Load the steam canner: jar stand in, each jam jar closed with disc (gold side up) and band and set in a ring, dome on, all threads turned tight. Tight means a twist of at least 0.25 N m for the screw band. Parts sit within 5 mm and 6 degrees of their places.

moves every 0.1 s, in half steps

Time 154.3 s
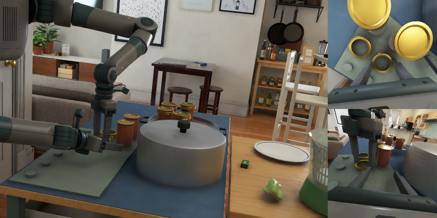C515 R463627578548534581586500449085e356582489 L451634600500600500557500418074e479527670

L497498501
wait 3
L497492501
R499498502 L498482499
R505498512 L498452499
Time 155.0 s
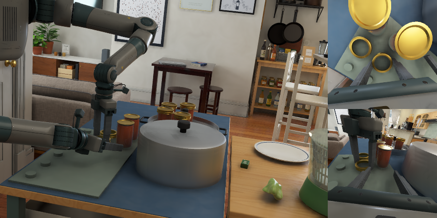C515 R463627578548534581586500449085e356582489 L451633600500600500557500418074e479526670

R513498526 L498418499
R526498551 L500380500500492500500e503426520
R540496573 L505354498500484500500
R549496589 L524346498500470500500
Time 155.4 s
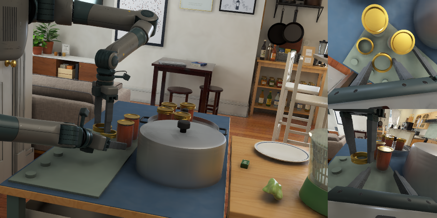C515 R467627584548534581586500449085e361582493 L451617600500600499559499420074e479517673

R550498590 L547360494502460501500
R544498577 L579404489502450501500e494444519
R532498557 L603454484502448501500e497472510
R518498533 L602500482500452500500e500498500
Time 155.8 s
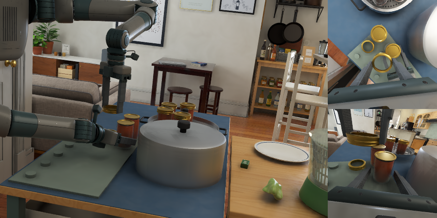C515 R475627598547534581586500449085e370582503 L462600599500600500577500436074e478507678

L585526483501462498500
L553526491499476497500
R497496501498500499471
hold
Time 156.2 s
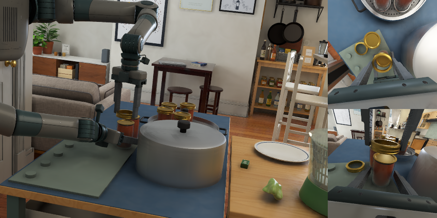C515 R476628599548534581586500449084e372582504 L473604597500600500587500450074e478509677

hold
hold
hold
hold
L497504496
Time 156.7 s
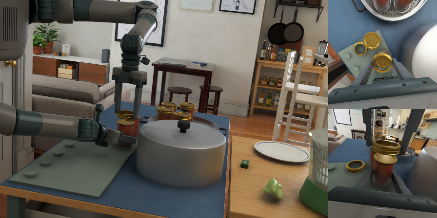C515 R476627599548535581586500449064e372582504 L474604597500600500587500450074e478509677

L498510495
L498520492
L498526492
L498530495
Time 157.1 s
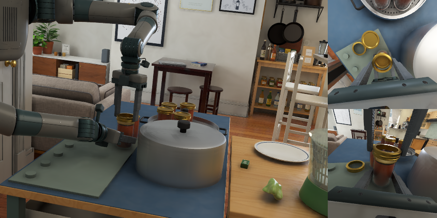C515 R476627599548535581586500449064e372582504 L474607596500600500587500450074e478510676

L498528499
L498522499
L496516500500506500500
L497510498500544500500
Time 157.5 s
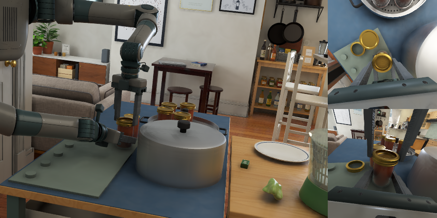C515 R476627599548534581586500449064e372582504 L474610596500600500586500449074e479513675

L498506499500588500500e501496489
R495496502500500500500 L498506499500622500500
L498506499500638500500
L498506499500644500500e501496489
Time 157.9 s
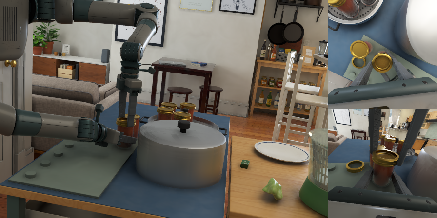C515 R476627599548534581586500449064e372582505 L474611596500600500539500408074e479512674

L498506499498648499500
L498506499498648499500e501492487
L498506499498648499500
L499506497498648499500
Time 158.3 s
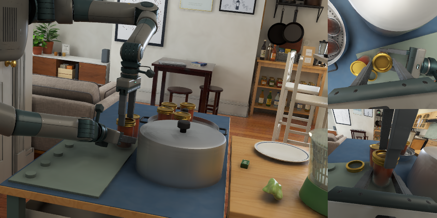C515 R476627599548534581586500449064e372582504 L474611596500600500461500408074e479510674

L499506497498648499500e501494489
L499506497498648499500
L499506497498648499500
L497506496498646499500
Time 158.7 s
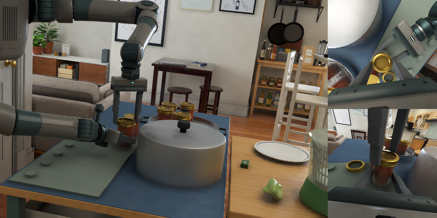C515 R476627599548534581586500449064e371582505 L474611596499600500406500465074e479509673

L497506496498646499500e501496489
L497506496498646499500
L497506496498648499500
L497504496498648499500
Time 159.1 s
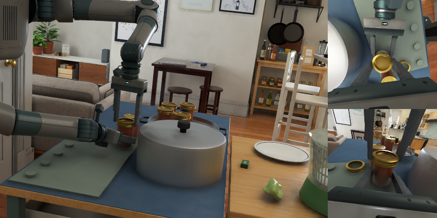C515 R476627599548534581586500449064e371582505 L474611596500600500406499533074e479507672

L497504498498648499500e500496491
L497504498498648499500
L497504498498648499500
L497504498498648499500e500496491
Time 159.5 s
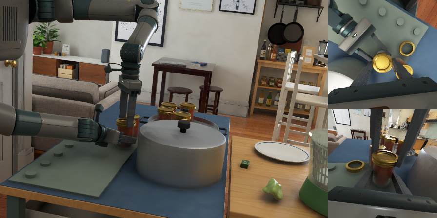C515 R476627599548534581586500449064e371582504 L474612596500600500468500595074e479506672

L497504498498648499500
L497504498498648499500
L497504498498648499500e500496491
L497504498498646499500
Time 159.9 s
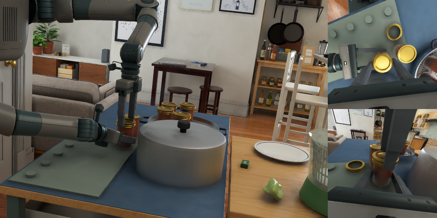C515 R476627599548534581586500449064e372582504 L474612596500600500546500589074e479505671

L497504498500646500500
L496504500500646500500e501498494
L496504500500640500500
L497502501500604500500
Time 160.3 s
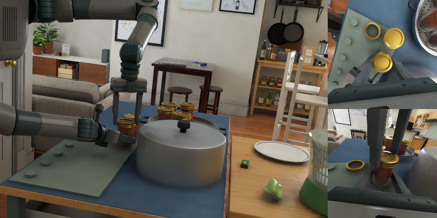C515 R476627599548534581586500449064e372582504 L474612595500600500595500531074e479504670

L497502501
hold
L497502501
L497502501500504500500
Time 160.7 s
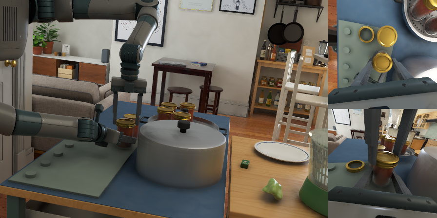C515 R476627599548534581586500449064e372582504 L474612595500600500599500514074e479504670

hold
hold
hold
L497502501500500500510
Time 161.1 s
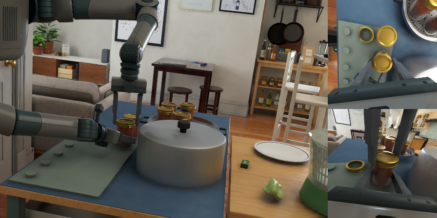C515 R476627599548534581586500449064e372582504 L474612595500600500599500513076e479504670

L497502501500500500508
R497496501
hold
L496496500500474500500
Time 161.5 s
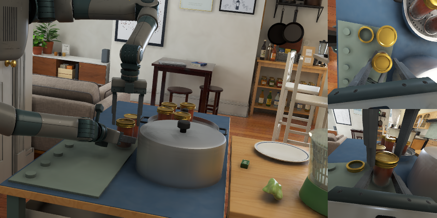C515 R476627599548534581586500449064e372582504 L474613596500600500599500513082e479505670

L496498500500430500500e501502498
L497498501500390500500
L498498499500364500500e501506498
L498498499500354500500
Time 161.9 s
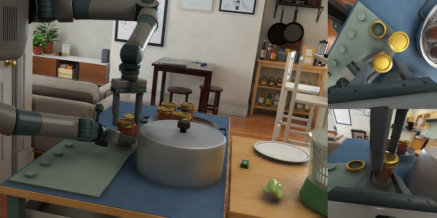C515 R476627600548535581586500449064e372582504 L474613596500600500576500565082e479505671

L497498498500350500500e501510498
L497498498500350500500
L496498500500350500500e500506496
L497498501500350500500
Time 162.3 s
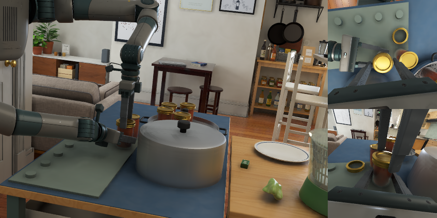C515 R476627600548535581586500449064e372582504 L474613596500600500503500600082e479506671

L497496501500350500500
L497496501500348500500e500508496
L496498500500348500500
L496498500500348500500
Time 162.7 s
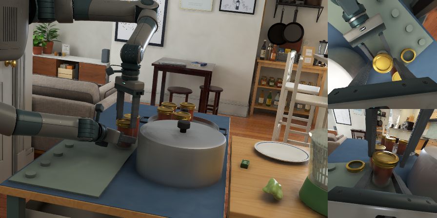C515 R476627600548535581586500449064e372582504 L474613596500600500428500570082e479507672

L496498500500350500500
L497498501502374501500e501508498
L498498499502418501500
hold
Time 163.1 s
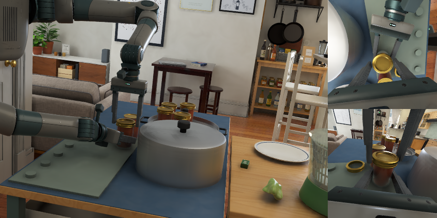C515 R476627600548535581586500449064e372582504 L474613596500600500401500513082e479509673

hold
hold
hold
L496498500501500498486
hold
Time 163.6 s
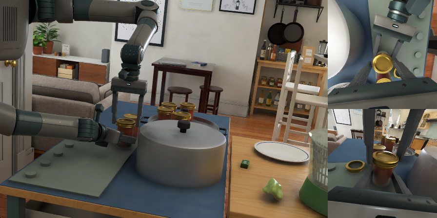C515 R476627600548535581586500449064e372582504 L474613596500600500400500510080e479508672

hold
hold
L498498499498526499500
L498498499498570499500
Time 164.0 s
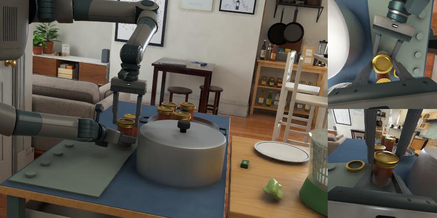C515 R476627599548534581586500449064e372582504 L474613596500600500401500512073e479508672

L498498499498612499500e500496496
L498498499498636499500
L498498499498646499500
L498498499498648499500e500492491
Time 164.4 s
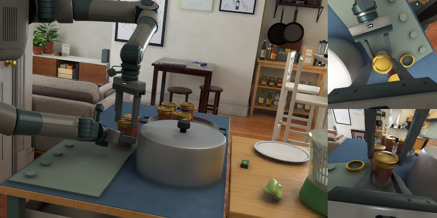C515 R476627599548535581586500449064e372582504 L474613596499600500429499570073e479508672

L498498499498650499500
L498498499498650499500
L498498499498652499500e500494491
L499498497498652499500
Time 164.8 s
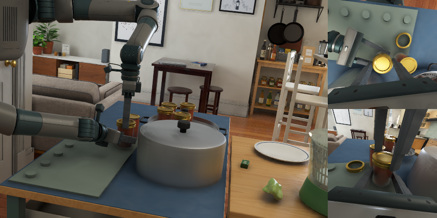C515 R476627599548535581586500449064e372582504 L474613596500600500504500600073e479507671

L499498497498652499500
L499498497498650499500e500494491
L497498496498650499500
L497498496498650499500
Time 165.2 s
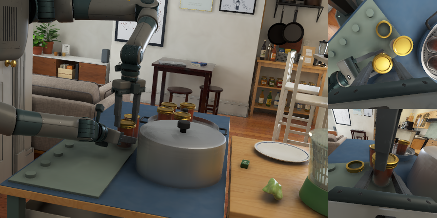C515 R476627599548534581586501449065e372582504 L474613596500600500576500565073e479505671

L497498498500628500500e500494491
L496498500500586500500
hold
hold
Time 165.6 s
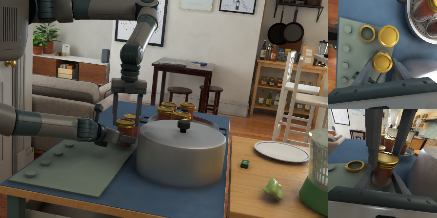C515 R476627600549534580585500448063e372582504 L474613595500600500599500517074e479504670

hold
hold
R497498498500496500522 L497498501501506498490
hold
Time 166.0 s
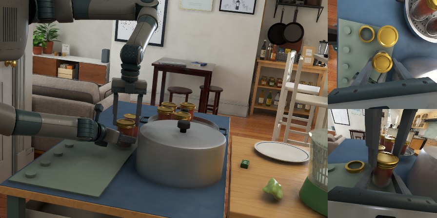C515 R476627600549534580585500448067e372582504 L474613596500600500599500515073e479504670

hold
L498498499
hold
L498496499
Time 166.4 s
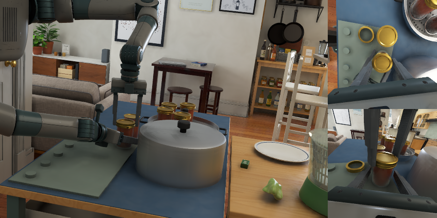C515 R476627599548534581586500449085e372582504 L474613596500600500599500513073e479504670

L498490499
R496496500 L498478499500498500500
L498462499500494500500
L496436500500486500500
L497410501500474500500
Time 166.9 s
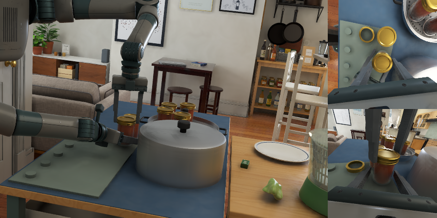C515 R476627599548534581586500449085e372582504 L474609596500600500599500516073e479502671

L504386505500456500500e488442525
L518374512500438500500e484436532
R492498502 L544376524500416500500e481440547
R485498503 L570388539500398500500e479452555
